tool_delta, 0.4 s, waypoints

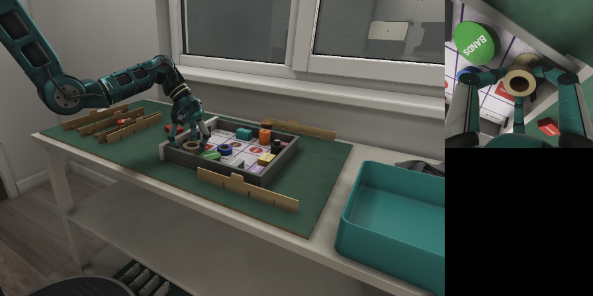R -88 370 775, 10 99 0, -84 9 53, 54, tips 0 -33 152, 31 18 152, -31 18 152. Base. Camera 407, 0 43 90, 100 -1 0

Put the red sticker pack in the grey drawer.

R500500500499500499509t500494500i503502500m497502500 B500500500
